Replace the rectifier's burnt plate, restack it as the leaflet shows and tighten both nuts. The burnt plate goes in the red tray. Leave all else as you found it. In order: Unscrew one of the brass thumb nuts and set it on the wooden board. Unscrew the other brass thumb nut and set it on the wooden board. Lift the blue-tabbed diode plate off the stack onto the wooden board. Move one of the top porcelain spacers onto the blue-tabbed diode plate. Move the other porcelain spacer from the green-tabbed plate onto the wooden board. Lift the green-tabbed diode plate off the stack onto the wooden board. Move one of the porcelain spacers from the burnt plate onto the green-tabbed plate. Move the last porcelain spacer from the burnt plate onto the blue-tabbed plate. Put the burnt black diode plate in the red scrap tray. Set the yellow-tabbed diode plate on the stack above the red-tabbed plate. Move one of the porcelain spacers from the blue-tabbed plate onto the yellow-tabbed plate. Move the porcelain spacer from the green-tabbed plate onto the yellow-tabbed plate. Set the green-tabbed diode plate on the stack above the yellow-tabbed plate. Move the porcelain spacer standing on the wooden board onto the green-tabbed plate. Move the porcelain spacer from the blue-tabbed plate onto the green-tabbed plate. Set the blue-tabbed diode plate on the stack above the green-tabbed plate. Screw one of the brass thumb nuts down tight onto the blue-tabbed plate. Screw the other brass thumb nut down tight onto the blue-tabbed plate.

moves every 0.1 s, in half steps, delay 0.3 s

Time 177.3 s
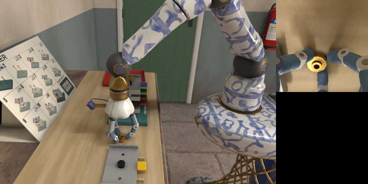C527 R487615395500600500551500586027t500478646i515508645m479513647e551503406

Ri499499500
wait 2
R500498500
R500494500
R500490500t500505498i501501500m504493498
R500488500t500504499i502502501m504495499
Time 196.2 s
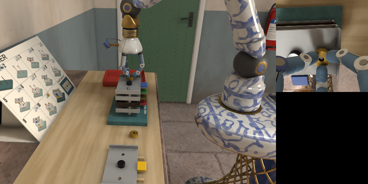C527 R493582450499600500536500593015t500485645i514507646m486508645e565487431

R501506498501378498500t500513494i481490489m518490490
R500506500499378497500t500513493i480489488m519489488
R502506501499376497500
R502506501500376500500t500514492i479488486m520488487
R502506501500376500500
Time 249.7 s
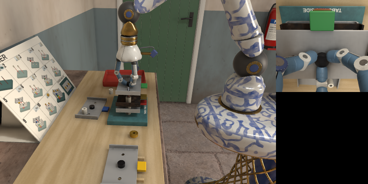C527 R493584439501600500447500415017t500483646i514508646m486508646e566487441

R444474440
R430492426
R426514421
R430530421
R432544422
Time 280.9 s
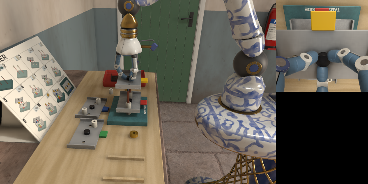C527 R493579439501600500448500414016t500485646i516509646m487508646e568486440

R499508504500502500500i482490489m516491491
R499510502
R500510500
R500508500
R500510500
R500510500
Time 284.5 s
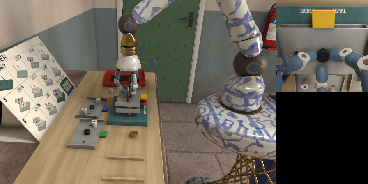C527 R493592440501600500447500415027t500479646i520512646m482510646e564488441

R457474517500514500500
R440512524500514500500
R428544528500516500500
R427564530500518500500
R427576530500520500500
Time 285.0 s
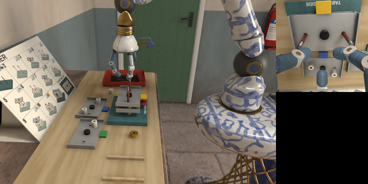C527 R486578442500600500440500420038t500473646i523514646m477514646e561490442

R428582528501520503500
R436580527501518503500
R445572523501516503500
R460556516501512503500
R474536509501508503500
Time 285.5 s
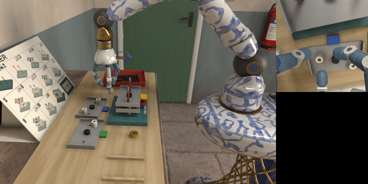C527 R467597450501600500428501431038t500473646i524514646m477514646e540506446

R489516505
hold
R500500500
R501500498500500500500
R501502498t500503500i498499500m502499500
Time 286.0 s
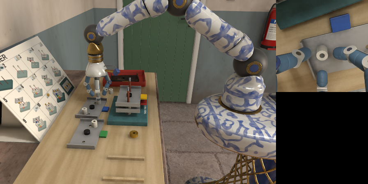C527 R459607453500600500422500437038t500473646i524514646m477514646e534514447

R500512500t500505500i496498500m504498500
R500522500
R500526500t500505500i496498500m504497500
R500524500t500505500i496498500m504497500
R500516500t500505500i496498500m504497500
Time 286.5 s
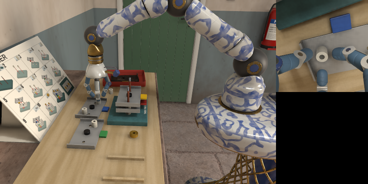C527 R459610453500600500422500437031t500477646i521512646m480512646e533515447

Rt500505500i496498500m504498500
Rt500505500i496498500m504498500
Rt500505500i496497500m504498500
Rt500503500i496497500m504497500
Rt500502498i497498498m503498498
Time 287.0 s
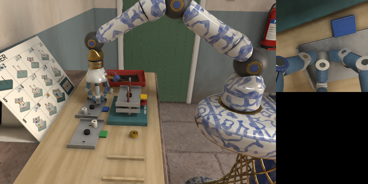C527 R459613453500600500422500437018t500485647i516509647m485509647e532516447

Rt500505497i493496496m507496496
Rt500509495i489494493m511494493
R500494500i490494494
R500484500
R510466500i490495495e514478490
R523450499500498500500
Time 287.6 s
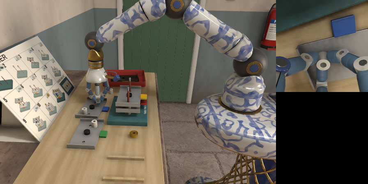C527 R459613453500600500422500437014t500486646i514508646m486508646e533516447

R541434496500496500500m510494495
R553426497500496500500
R562424498500494500500
R565424496501494498500
R568428496499496497500
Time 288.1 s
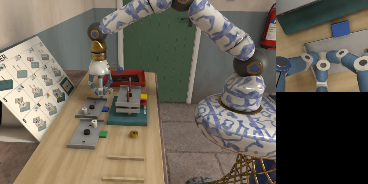C527 R465601452500600500423500436014t500487646i514508646m486508646e542504445

R568434496499496497500
R565444496499496497500
R558456496499496497500
R540478498
R524498500
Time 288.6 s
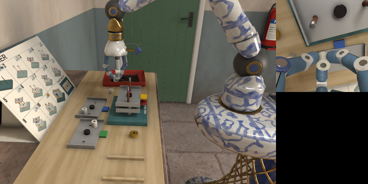C527 R483582451499600500426499432014t500487646i514508646m486508646e561490443

R510504500
hold
hold
R500500500500498500500
hold
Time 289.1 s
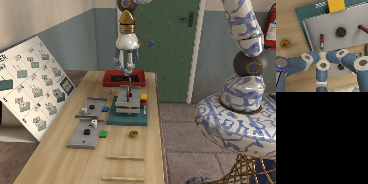C527 R491578451500600500427500431014t500487646i514508646m486508646e566487442

hold
hold
R503500499
R507504500
R510506500
R510506500
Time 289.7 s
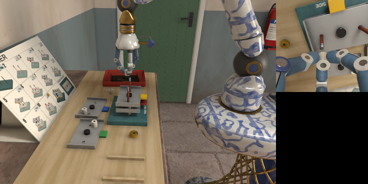C527 R491578451500600500428500431014t500487646i514508646m486508646e566487442

R508506498
R507506500
R504508501
R502510501
R500510500
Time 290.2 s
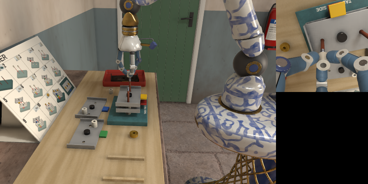C527 R493580451500600500428500431014t500487646i514508646m486508646e568486442

R500510500
R500512500
R500512500
R500510500
R500510500
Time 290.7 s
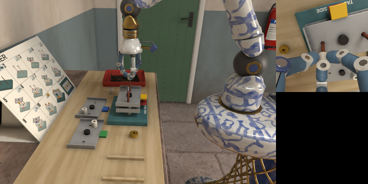C527 R493583451500600500428500431014t500487646i514508646m486508646e567486442

R500508500
hold
hold
R500518500
R500540500
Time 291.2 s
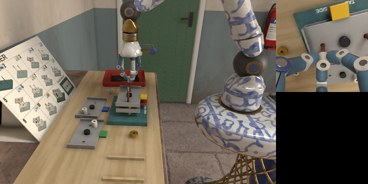C527 R493585451500600500428500431014t500487646i514508646m486508646e566487443

R500548500
R503544499
R500528500
R500514500i491495495m511495494
hold
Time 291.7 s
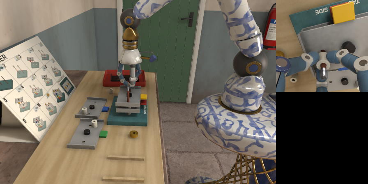C527 R493595451500600500428500431014t500487646i514508646m486508646e562489443

hold
R500500500
hold
Rt500506498i493496497m508496496
Rt500502499i497499499m503498499
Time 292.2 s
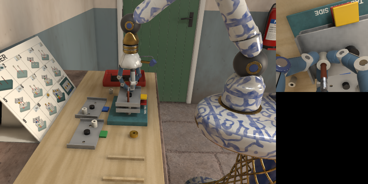C527 R493596451500600500428500431014t500487646i514508646m487508646e561489443

R500498500t500499500i501500500m499500500
Rt500499500i501501500m499501500
R500496500t500498500i501501500m499501500
R500484500t500498500i502501500m498501500
R500468500t500493500i505503500m495503500
R500448500t500490500i508504500m492504500
R498432499t500491500i506503500
R491434489
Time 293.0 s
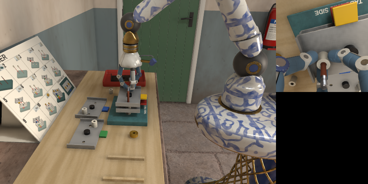C527 R493594451500600500428500431020t500484646i517510646m484510646e563488443

R481444475500502500500
R464472454t500499500i501501500
R450498435
R441522426
R441536423
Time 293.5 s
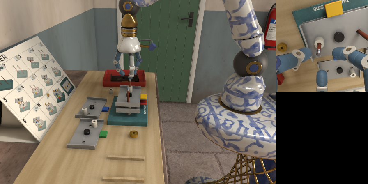C527 R490578447500600500427500431037t500474646i523513646m477513646e565487441

R442548425
R445554428499502502500
R445560431
R448564434
R456566444
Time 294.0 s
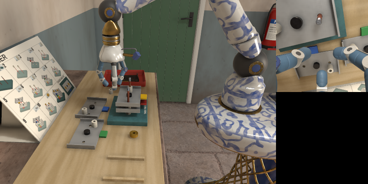C527 R475587427501600500427501431038t500473646i524514646m477513646e549497435

R464566456499502502500
R478552473
R489534488
R498516496
R500506500
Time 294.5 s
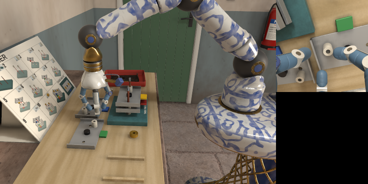C527 R463604412501600500426501433038t500473646i524514646m477513646e536511428

hold
hold
hold
hold
R499510502t500504500i496498500m504498500
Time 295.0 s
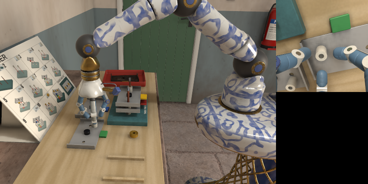C527 R463607411500600499426500433038t500473646i524514646m477513646e535512428

R499522502
R499528502t500504500i496498500m504498500
R502526501t500504500i496498500m504498500
R500516500t500504500i496498500m504498500
Rt500504500i496498500m504498500
R500500500t500504500i496497500m504497500
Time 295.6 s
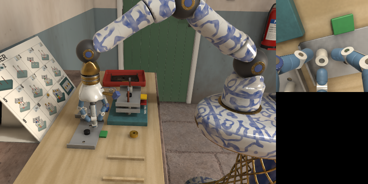C527 R463612411500600499426500433029t500478646i519511646m481511646e534514428

Rt500504500i496497500m504497500
Rt500504500i496497500m504497500
Rt500505500i496498500m505498500
Rt500502499i497498498m504498498
R500498500t500505497i493496495m508496495
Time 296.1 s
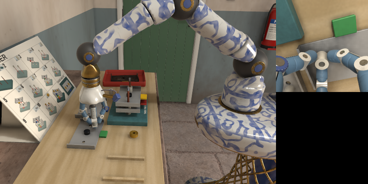C527 R462613411500600499426500433017t500484647i515508647m486508647e533514428

R500494500t500508495i488493493m511493493
R502486501500498500500i489494494
R510468507500492500500i490495495
R521450512500484500500
R535432519500476500500
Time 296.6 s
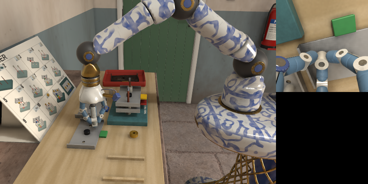C527 R463612411500600499427500432014t500485646i513507646m487508646e534513428

R545426526500470500500
R552424530501468498500
R557424534501468498500
R558428535501468498500
R560432536501468498500
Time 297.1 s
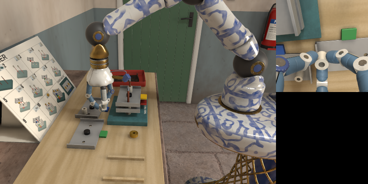C527 R472594417500600499444499417014t500485646i513508646m487508646e546500433

R557444534501472498500
R549460528501478498500
R537480520501484498500
R523496513499490497500
R510502507499494497500
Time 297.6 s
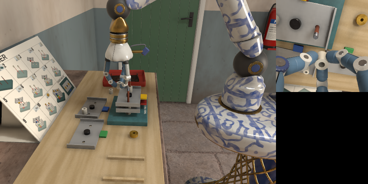C527 R487579426500600500467500406014t500485646i513508646m487508646e563488438

R502502501
hold
hold
hold
R502502501
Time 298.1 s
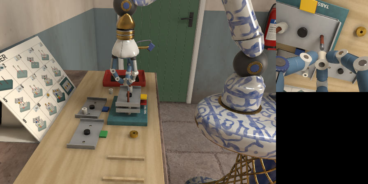C527 R490578427501600500472500404014t500485646i513508646m487508646e565487438

R506504502
R508506503
R511506502
R509506501m509493494
R506508502
R502510501
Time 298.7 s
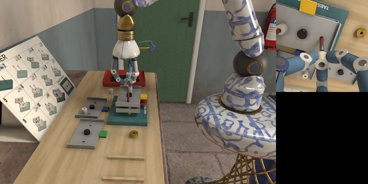C527 R491579428501600500472500404014t500485646i513508646m487508646e566486438

R500512500
R500512500
R500510500
R500510500
R500510500
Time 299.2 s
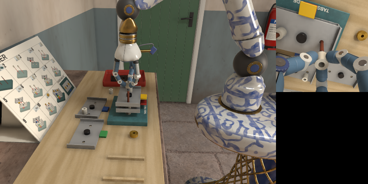C527 R492582428501600500472500404014t500485646i513508646m487507646e566487439

R500510500
R500508500
R500504500
hold
hold
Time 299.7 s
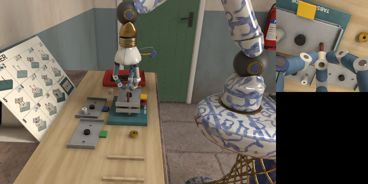C527 R492585428501600500472500404014t500485646i513508646m487507646e565487439

R500520500
R500540500
R502550501
R502544501
R500530500
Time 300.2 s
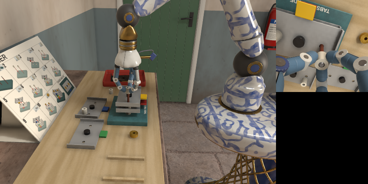C527 R492588428501600500472500404014t500485646i513508646m487507646e564488439

R500514500
R500504500
hold
hold
Rt500504499i496497498m505497498
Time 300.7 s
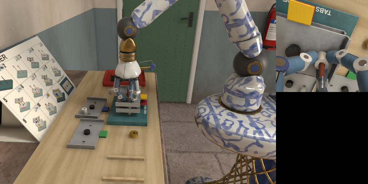C527 R492596428501600500472500404014t500485646i513508646m487507646e560490439

R500498500t500501500i499500500m500500501
Rt500499500i501501500m499500500
R500496500t500498500i501501500m499501500
R500486500t500498499i502501499m498501499
R500470500t500497499i502501499m498501499
R502446501t500492500i508504500m493504500
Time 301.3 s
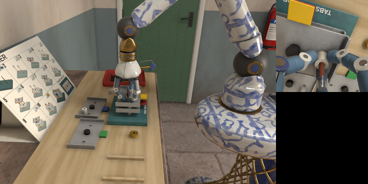C527 R492596428501600500472500404018t500483646i515509646m485508647e560490439

R500430500t500491501i509505501m492505501
R493422496500504500500t500493501
R483428489500510500500m496503500
R466454475500510500500
R454490461500510500500t500499500
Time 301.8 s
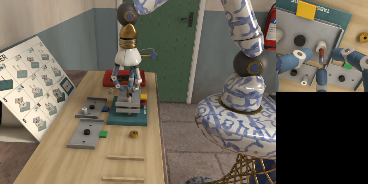C527 R492581427500600500471500404036t500474647i523513646m478513647e566487438

R439526451500512500500
R434552448500512500500
R434568448500512500500
R437576450499514502500
R441580452499514502500
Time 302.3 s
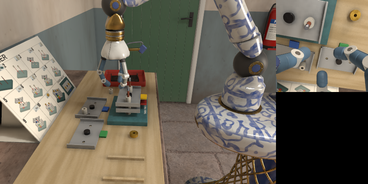C527 R481579418501600500462500407040t500472647i524514646m476514646e558491436

R444582455499514502500
R446580458499512502500
R453572463501512503500
R468554473501508503500
R480534484499504502500
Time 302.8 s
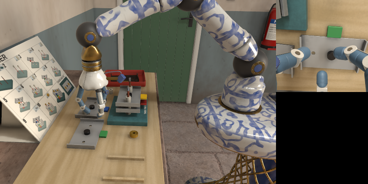C527 R463602404502600500450501413040t500472647i524514646m476514646e535511427

R489516495
R498504499499502502500
R502500501
hold
hold
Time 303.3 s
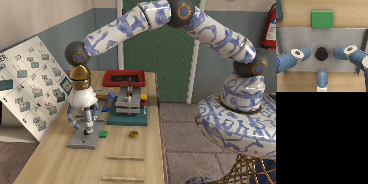C527 R458610400501600500446500416040t500472647i524514646m476514646e530519424

hold
R500508500t500505500i496498500m504498500
R500518500
R500524500t500505500i496498500m504498500
R500522500t500505500i496497500m504497500
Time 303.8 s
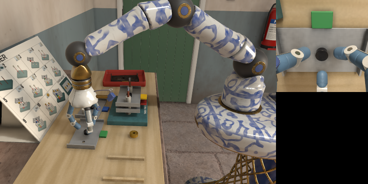C527 R458611400501600500446500416039t500473647i524514646m476514646e530519424

R500512500t500505500i496497500m504497500
Rt500505500i496497500m504497500
R500502500t500505500i496498500m504498500
Rt500505500i496498500m504498500
Rt500505500i496498500m501500500
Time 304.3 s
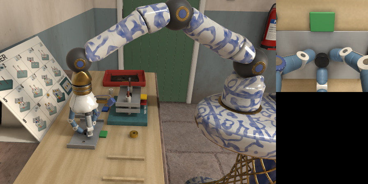C527 R458615401501600500446500416023t500481647i517510647m483510646e529521424

Rt500503499i496498498m504497498
Rt500507496i489494494m511493494
Rt500512493i484490490m517489490
Rt500513493i483490489m518489489
Ri483490490m517490490
Rt500512494
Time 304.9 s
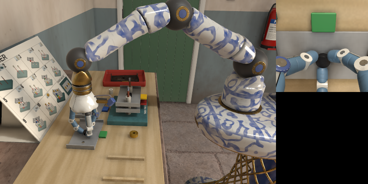C527 R458615400501600500446500416018t500485647i515509647m484509646e529521424

hold
R500494500
R502486501
R502462504
R505438506
R515418517
R525410527500498500500
R536412539
